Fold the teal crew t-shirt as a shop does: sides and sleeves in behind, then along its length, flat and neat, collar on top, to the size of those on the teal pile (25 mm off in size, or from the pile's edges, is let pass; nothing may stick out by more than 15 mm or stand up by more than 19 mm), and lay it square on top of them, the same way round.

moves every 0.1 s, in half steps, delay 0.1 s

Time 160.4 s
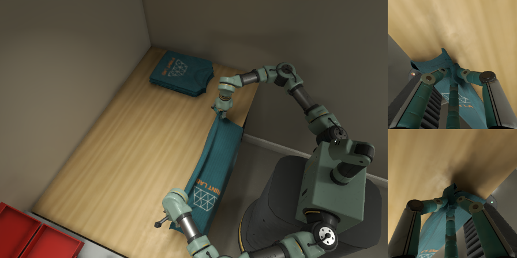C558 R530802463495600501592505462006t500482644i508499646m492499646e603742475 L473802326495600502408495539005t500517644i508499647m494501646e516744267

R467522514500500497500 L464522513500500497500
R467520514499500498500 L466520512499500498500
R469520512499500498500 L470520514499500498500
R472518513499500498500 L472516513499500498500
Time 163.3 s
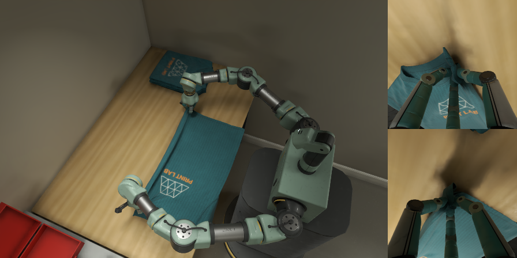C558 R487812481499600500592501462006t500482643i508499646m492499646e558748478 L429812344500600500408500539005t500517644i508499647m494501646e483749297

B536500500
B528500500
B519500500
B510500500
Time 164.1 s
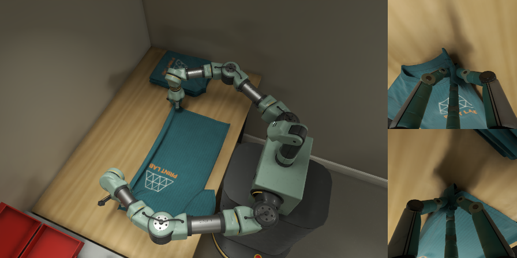C558 R470811487499600500592501462006t500482643i508499646m492499646e542748485 L413811351500600500408500539005t500517644i508499647m494501646e466749303

hold
hold
hold
hold
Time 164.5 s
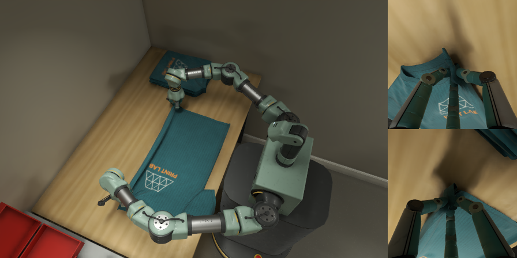C558 R470812487500600500592501462006t500482643i508499646m492499646e541748485 L413812351500600500408500539005t500517644i508499647m494501646e466749304

hold
hold
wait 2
R497502500501500502500 L498502501501500502500
R491506502501500504500 L491506505501500504500
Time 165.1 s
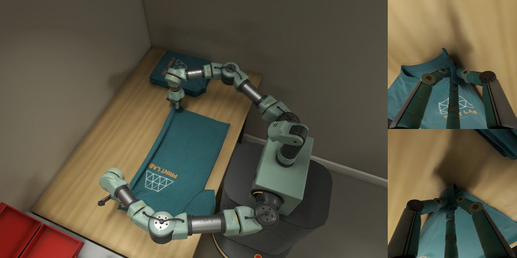C558 R470812487499600500592501462006t500482643i508499646m492499646e542748485 L413812351500600500408500539005t500517644i508499647m494501646e466749304

R482512507502500506500 L484512508502500506500
R479514509503502507500 L478516510503500507500
R476516512503502507500 L475516510503500507500
R478518510503500507500 L476516509505500509500
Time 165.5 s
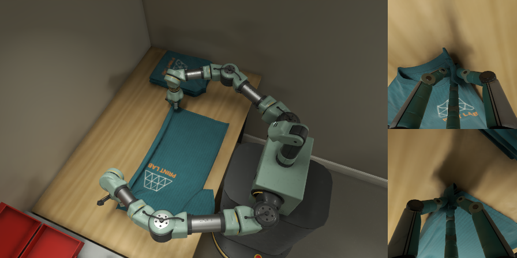C558 R467814488497600501592504462006t500482644i508499646m492499646e540750484 L410814353497600501408497539005t500517644i508499647m494501646e466751306

R479516509503500507500 L479514509503500507500
R482512507 L482512507503500507500
hold
L497502500
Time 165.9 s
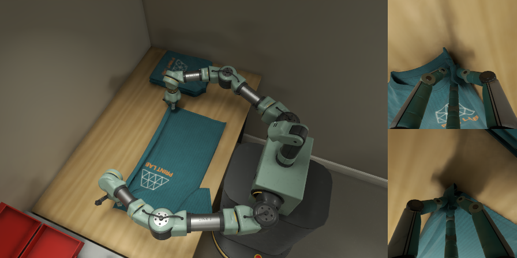C558 R463817490493600503592508461006t500482644i508499646m492499646e538752482 L406817354493600503408492539005t500517644i508499647m494501646e465753308

R502498499501500502500
hold
hold
hold
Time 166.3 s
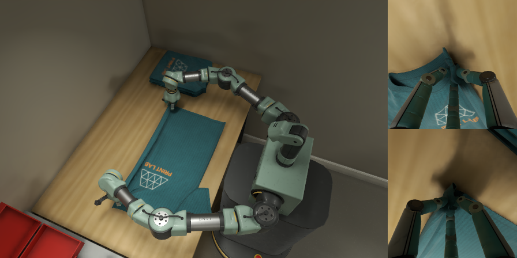C558 R462817491492600504592509461006t500482644i508499646m492499646e538753482 L405817355492600504408491539005t500517644i508499647m494501646e465754308

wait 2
Rt500521488i465486469m536485468 Lt500476486i464517467m535516468
Rt500514493i476492481m525491480 Lt500485492i475511479m524510480
Rt500499500i500505496m501505496 Lt500501499i498497494m500496495
Rt500488503i517516501m483515501 Lt500513502i517487499m482485500
Rt500486503i521517501m480516501 Lt500517503i520486500m478484501
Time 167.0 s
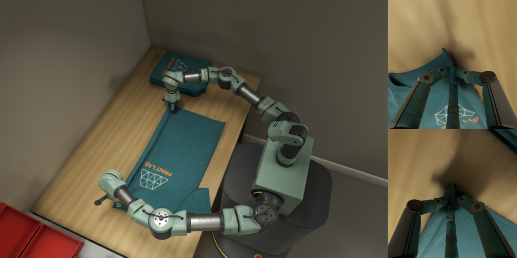C558 R462817491492600504592509461009t500481644i509502644m491503645e538753482 L405817355492600504408491539008t500517644i509496645m492498644e465754308

Rt500487503i520514502m480514502 Lt500515503i520487502m478485502
Rt500496501i509506501m491506501 Lt500505501i509494501m490494501
Ri502501500m498501500 Li502499500m498499500
Li499501500
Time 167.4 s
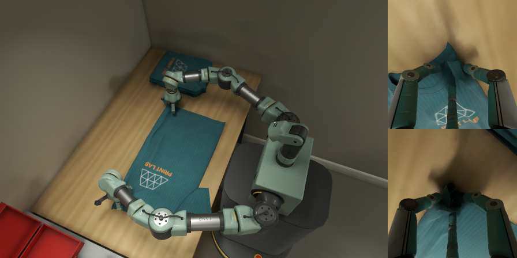C558 R462817491492600504592509461049t500468647i528517647m472517647e538753482 L405817354492600504408491539050t500533647i529483646m471483646e465754308

Ri499499500 Lt500499500
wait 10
R504486499 L506486501
R504474499 L507474499499500498500
R507460497499500498500 L510460497
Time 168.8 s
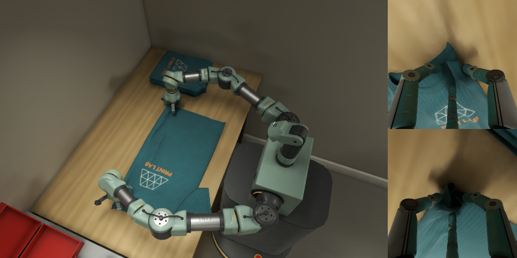C558 R462817491492600504592509461048t500468647i527516646m472516647e538752482 L405817355492600504408491539048t500532647i528484646m472484646e465754308

R513456494 L512456493
R520452489 L518452491
R527452486499500498500 L524452485499500498500
R535452482 L532452482
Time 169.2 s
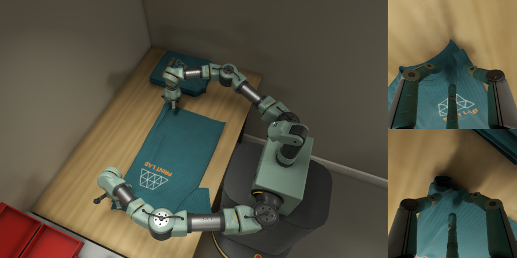C558 R464810490493600503592508461048t500468647i527516646m472516647e539748483 L407810354493600503408492539048t500532647i528484646m472484646e466750307

R543454480499500498500 L540454476
R552458476497500497500 L549458471499500496500
R561462471 L556460467
R569466465499500496500 L565466463499500496500
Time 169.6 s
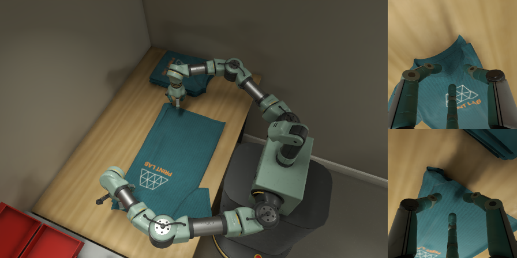C558 R471802486494600502592507461048t500468647i527516646m472516647e545743487 L413802350494600502408493539048t500532647i528484646m472484646e467744299

R577472461 L571472460
R582478459499500496500 L577480455499500496500
R585484459497500497500 L579486454
R587492458 L580492453499500496500
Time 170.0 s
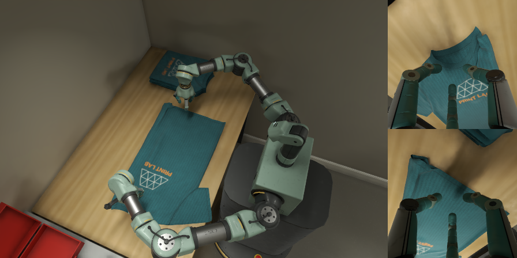C558 R484798480495600502592505461048t500468647i527516646m472516647e555740492 L425798343495600502408495539048t500532647i528484646m472484646e471741287

R587498458497500497500 L582498454497500497500
R585504459497500497500 L578504457497500497500
R581508460497500497500 L577508458
R575514465497500497500 L571512460499500496500
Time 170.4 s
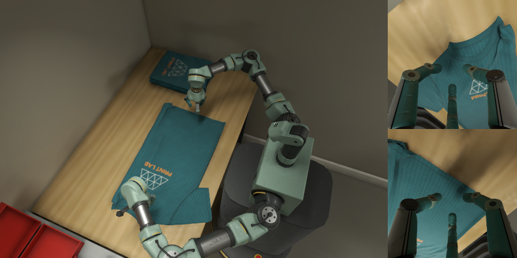C558 R498798473496600501592504461048t500468647i527516646m472516647e565740497 L438798335496600501408496539048t500532647i528484646m472484646e475741275

R569516467499500496500 L565516466499500496500
R561520471499500496500 L557518469
R554520474 L551520474499500496500
R545520479497500497500 L542520479
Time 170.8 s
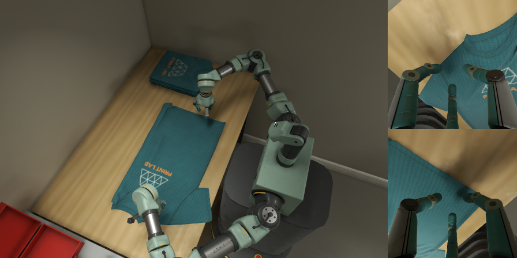C558 R510801467498600501592502461048t500468647i527516646m472516647e572742500 L449801329498600500408498539048t500532647i528484646m472484646e480744266

R536520484 L536522484
R528518487 L528520487499500498500
R522516490499500498500 L522516490
R515510493
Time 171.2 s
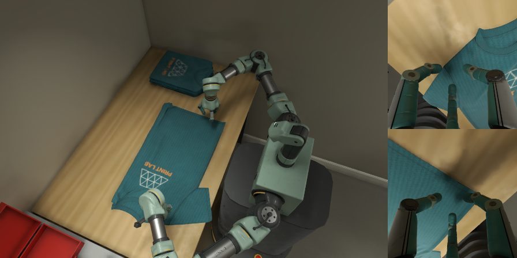C558 R516805465499600500592501461048t500468647i527516646m472516647e576745501 L455805326500600500408500539048t500532647i528484646m472484646e482746262

R507504497 L507504497
hold
hold
hold
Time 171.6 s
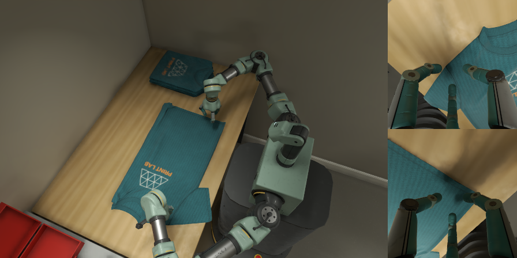C558 R517806464500600500592500461048t500468647i527516646m472516647e577745501 L456806326500600500408500539048t500532647i528484646m472484646e483747261

hold
hold
hold
L500496500
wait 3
R502508499 L499508506
R502520499 L496522511
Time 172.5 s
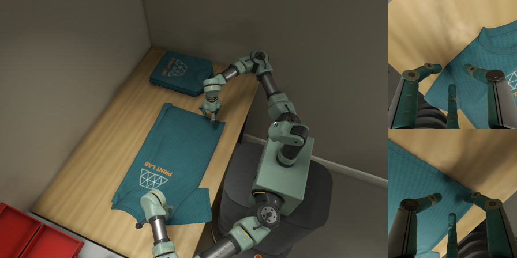C558 R517806464500600500592500461048t500468647i527516646m472516647e577745501 L456806326500600500408500539048t500532647i528484646m472484646e482747261

R500536497 L494536518
R500544497 L492544522
R500548497 L492548525
R500548497 L490548523
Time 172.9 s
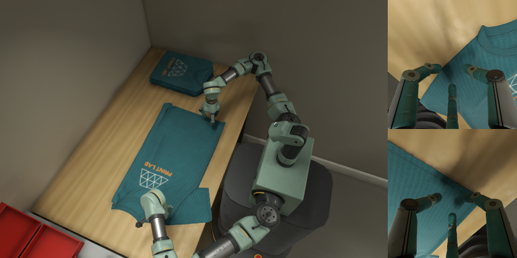C558 R516811464500600500592500461048t500468647i527516646m472516647e576748502 L455811328500600500408500539048t500532647i528484646m472484646e481749263

R500544497 L492542522
R500536497 L494534518
R502522499 L496522511
hold
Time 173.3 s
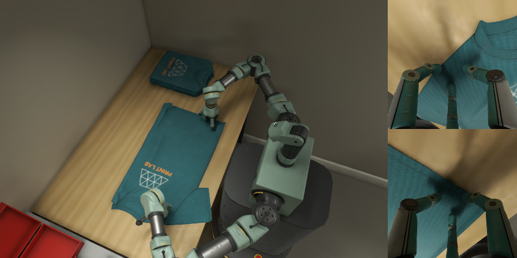C558 R516819464500600500592500461048t500468647i527516646m472516647e575752502 L453819332500600500408500539048t500532647i528484646m472484646e478753267

L500500500502500499500
hold
hold
R502498499 L503498500
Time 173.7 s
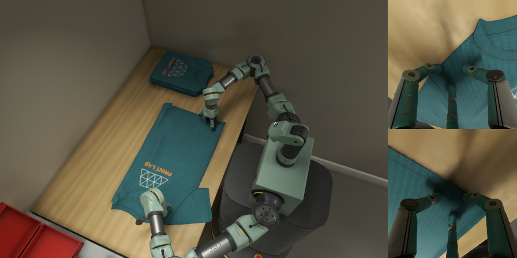C558 R516821464500600500592500461048t500468647i527516646m472516647e575753502 L452821333500600500408500539048t500532647i528484646m472484646e477754268

R502500499 L503500500
R502502499 L503504500
R502504499 L502506499
R502504499 L503506497
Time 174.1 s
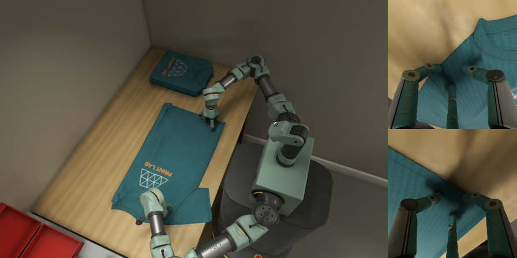C558 R516821464500600500592500461048t500468647i527516646m472516647e575753502 L452821333501600500408500539048t500532647i528484646m472484646e477754268

R502504499 L502506499
R502504499 L502504499
R502504499 L502506499
hold
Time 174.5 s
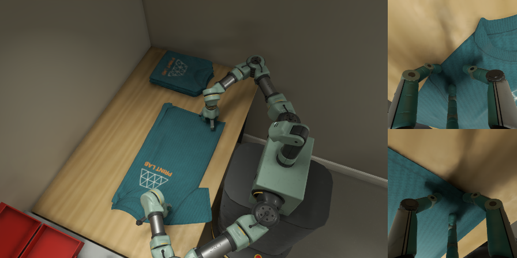C558 R516822464500600500592500461048t500468647i527516646m472516647e575754502 L452822333500600500408500539048t500532647i528484646m472484646e477755268

L502504499m501500500
hold
Lm501501501
hold
Rt500501499m500499500
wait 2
Ri500499501 Lm501501500
hold
Rt500503500i497498500m504498500 Lt500496500i497502500m505503500
R500504500500500500500i496498500 Lt500495500i496502500
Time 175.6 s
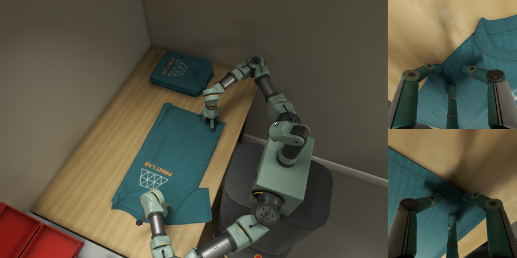C558 R516822463500600500592500461047t500469646i528516646m472516646e575754502 L452822333500600501408500539048t500532647i528484646m473484647e477755268

Rt500503501i496498500m504498500 Lt500495500i496502500
Rt500503500i496498500m504498500 L503504497t500495500i496502500m505503500
R503502500t500504500m504498500 Lt500495500i496502500
Rt500505500i497498500m504498500 Lt500495500i496502500m505503500
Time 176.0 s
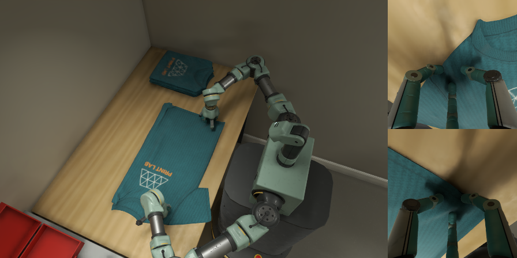C558 R516822464500600500592500461039t500472646i524514646m476514646e574754502 L452822333500600501408500539038t500527647i524486646m477486647e477755268

Ri497498500m504498500 Lt500495500i496502500m505503500
Rt500504500m504498500 Lt500495500i496502500m505503500
Rt500505500i497498501m504497500 Lt500495500i496502500m505503500
R502504499i497498501m504497500 L502502499t500495500i496503500m505503500
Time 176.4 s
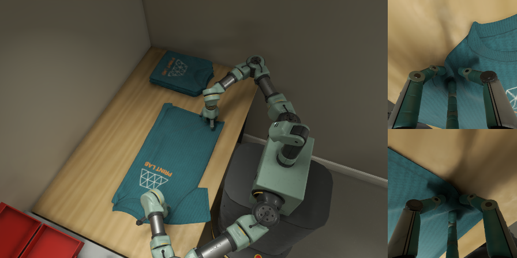C558 R516822464500600500592500461031t500477646i521512646m479512647e575754502 L452822333500600501408500539028t500521647i519489646m481489647e477755268

Rt500505500i497498500m505497500 Lt500495500i496503500m505503500
R502504499t500505500i496498500m505498500 L500504497t500495500i496503500m506503499
Rt500505500i496498500m505498500 Lt500495500i496502500m506503499
Rt500505500i496498500m505497499 Lt500495500i495502500m501500499
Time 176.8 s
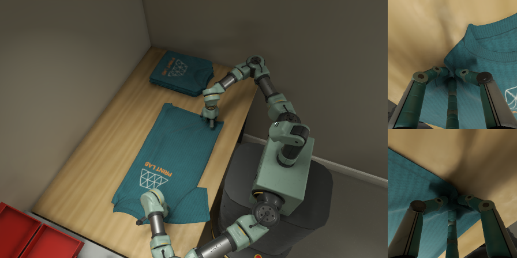C558 R516822463500600500592500461022t500482647i517510646m483510647e574754502 L453822333501600501408500539018t500515647i515492647m484491647e477755268

Rt500505500i496498500m506497499 Lt500495500i495503500
Rt500505500i496498500 Lt500494500i495503500
Rt500505500i496498500m505498500 L503504497t500499500i495504500
Rt500505500i496498500m505498500 Li494504499
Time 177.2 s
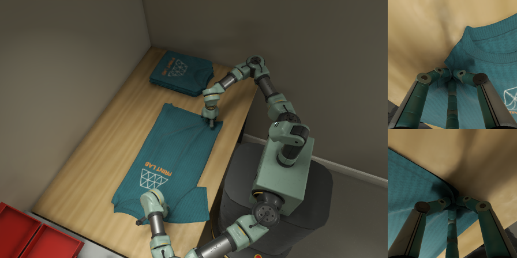C558 R516822463500600500592500461013t500488647i513508646m486508647e574754502 L452822333500600501408500539012t500510647i511493648m484491647e477755268

Rt500506499i496498500m501500499 Lt500492497i491506495m508504497
R504504502t500506499i495497500 L502504499t500481489i479513484m521512487
Rt500506500i495497500 Lt500472481i469519471m532518476
Rt500506497i493495496m509495496 Lt500470479i466521468m531518474
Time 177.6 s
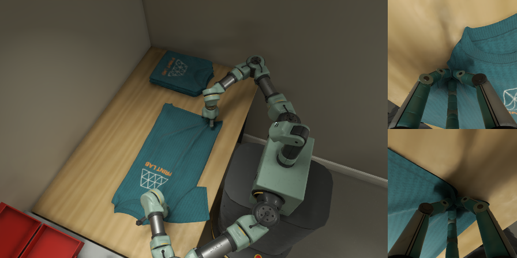C558 R516822463500600500592500461008t500492647i511507647m486508647e575754502 L452822333500600500408500539006t500509647i508494647m488493645e477755268

R504504499t500517489i479487485m525486486 Lm528516476
R504504499t500527480i468480471m535480473
Rt500529478i466479468m535481470 L504504499
Lt500472480
hold
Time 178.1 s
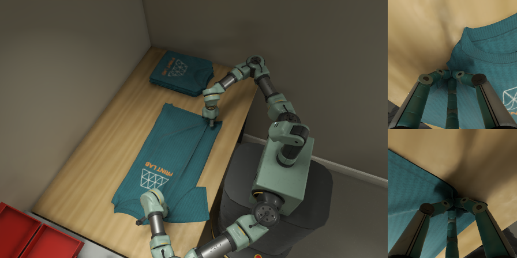C558 R516822464500600500592500461003t500494647i508506646m489505646e575754502 L452822333500600500408500539003t500507646i507493646m491495643e477755268

R503504500t500529479
hold
hold
Ri467479469
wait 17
R503494500 L503494497500500500500
R504484499501500502500 L503484497500500503500
R503470500503500503500 L505470496501500504500
R503458500502500506500 L505458496502500506500
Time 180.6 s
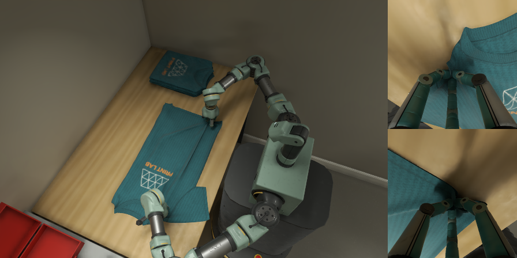C558 R516821464500600500592500461003t500494647i508506646m489506646e575753502 L452822333500600500408500539002t500507646i507493646m491495643e477755267

R503448500502500506500 L505448496502500506500
R503442500502500506500 L505442496502500506500
R501436502502500506500 L505436496502500506500
R500434503502500506500 L505434496502500506500
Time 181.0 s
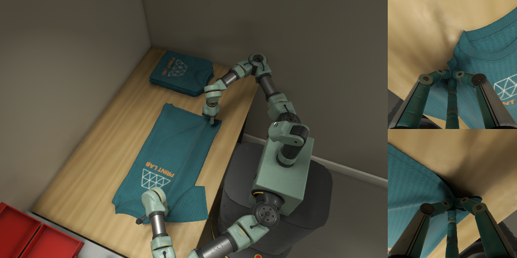C558 R516814464496600501592504461003t500494647i508506646m489506646e577750502 L453814333497600502408496539002t500507646i507493646m491495643e479751266

R500432503502500506500 L505430496502500506500
R500430500505500506500 L505430496502500506500
R498430501505500506500 L505430496502500506500
R498432501503500507500 L507432497502500506500
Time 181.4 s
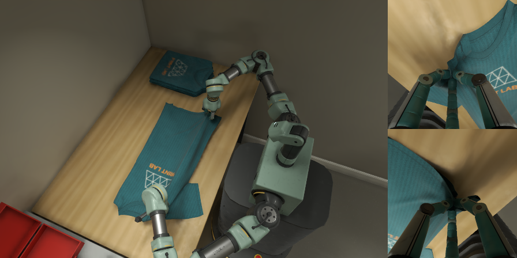C558 R516803464493600503592508461003t500494647i508506646m489506646e578745502 L453803332493600503408492539002t500507646i507493646m491495643e480746264

R497436503 L506436498502500506500
R497442503501500504500 L506440498502500506500
R498448501503500503500 L505448496502500506500
R498458501503500503500 L505458496501500504500
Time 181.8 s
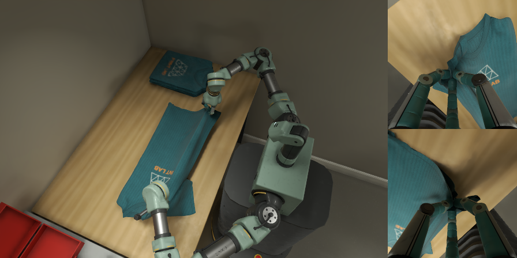C558 R515792464489599504592512462003t500494647i508506646m489506646e579740501 L454792332489599505408488538002t500507646i507493646m491495643e482741263

R500472500 L503474497
hold
hold
hold
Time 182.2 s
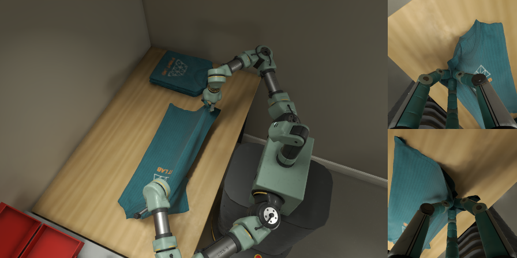C558 R514786465488599505591513462003t500494647i508506646m489506646e579737500 L454787332488599505409487538002t500507646i507493646m491495643e483739263

R503498500
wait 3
R503494500 L503494497
R503480500501500504500 L503480497500500503500
R503464500502500506500 L503462497501500504500
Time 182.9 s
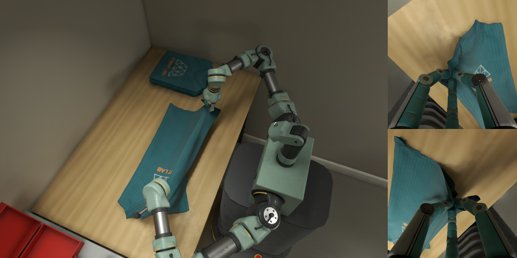C558 R514786465488599505591513462003t500494647i508506646m489506646e579737500 L454787332488599505409487538002t500507646i507493646m491495643e483739263

R503446500503500507500 L504444499503500507500
R503434500503500507500 L504434499503500507500
R503424500503500507500 L504426499505500509500
R503418500503500510500 L504420499503500510500
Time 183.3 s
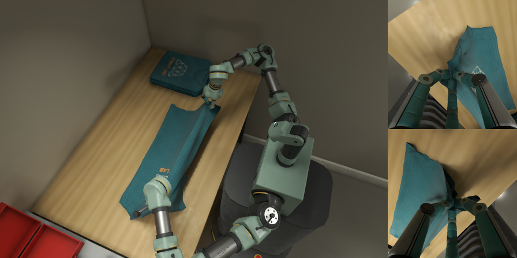C558 R514779465484599507591517462003t500494647i508506646m489506646e581734500 L454779332484599506409483538002t500507646i507493646m491495643e484736262

R504414499503500510500 L504412499504500512500
R506410501504500512500 L506408498504500512500
R506404501506500513500 L506404498504500512500
R507402499507500512500e513448481 L507402497504500512500
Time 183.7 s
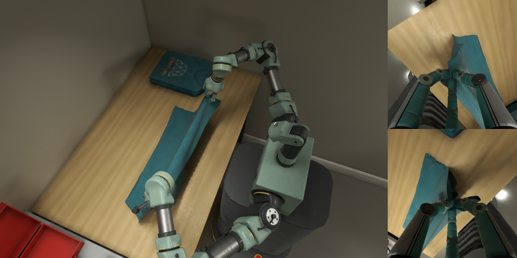C558 R514765465479597509590523462003t500494647i508506646m489506646e583728498 L455765332478597509410477537002t500507646i507493646m491495643e486730262

R507400499506500513500 L509398498506500513500
R509400498506500513500 L510398497506500513500
R509398498506500513500 L510398497507500515500
R509398498507500515500 L512398496505500516500
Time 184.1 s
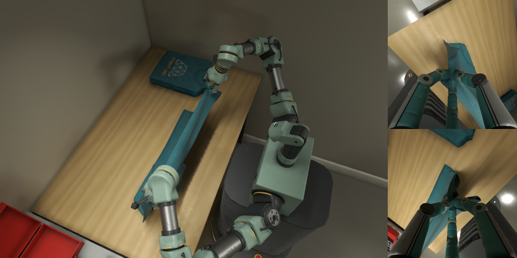C558 R515748465471595512588531463003t500494647i507506646m489506646e585719495 L455748332471595512412469537002t500507646i507493646m491495643e489722263

R512400498507500515500 L512400496505500516500
R512402498507500515500 L513400494505500516500
R513404497507500515500 L516404495507500515500
R513406497507502515500 L516406495505502516500
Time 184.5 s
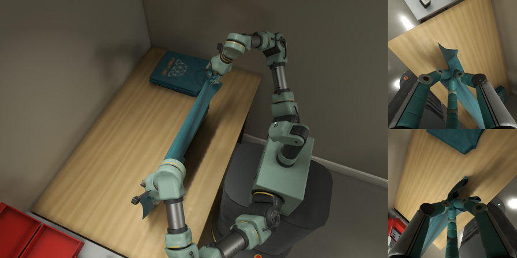C558 R516732465463592515585540465002t500494647i507507646m489506646e588711491 L457732331463592515416460535002t500507646i507493646m491495643e494714264

R513410497507502518500 L516410495505500516500
R516414497507500518500 L516412495505500516500
R516418497508500516500 L518418493507500515500
R516422497507500515500 L519422492507500515500
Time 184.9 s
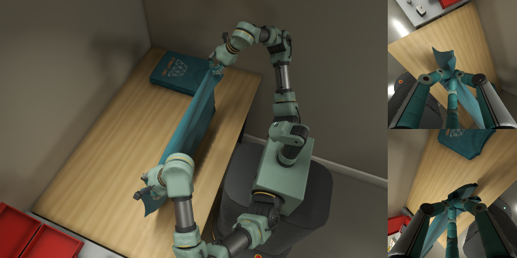C558 R518716465455587519580549466002t500494647i507507646m489506646e591704487 L459716331455587519420451534002t500507646i507493646m491495643e499706265

R516426495507500515500 L519426492507500515500
R516430495506500513500 L519430492506500513500
R517436496507500515500 L519436492504500515500m527515477
R517440496506500513500 L519440492504500515500
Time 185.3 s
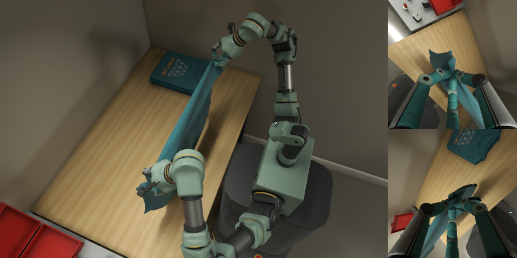C558 R520703464447582522576557468002t500494647i507507646m489506646e595699483 L462703330448582522424443532002t500507646i507493646m491495643e503701265

R517446496506500513500 L519446492506500513500
R516450495506500513500 L519450495506500513500
R515456496504500512500 L518454493504500512500
R515458496504500512500 L518460493504500512500
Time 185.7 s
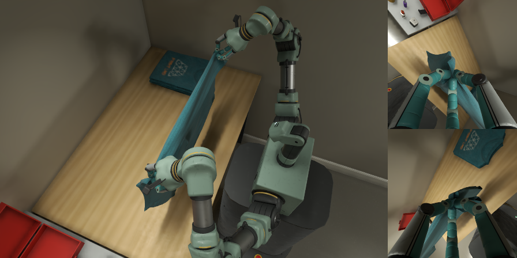C558 R522694463441577525571564470002t500494647i507507646m489506646e597696480 L464694329441577525429436530002t500507646i507493646m491495643e507698265

R515464496503502510500 L516464492503500510500
R515468496505502509500 L515468493505500509500
R515472496503500507500 L515472493503500507500
R512478496503500507500 L513478494503500507500
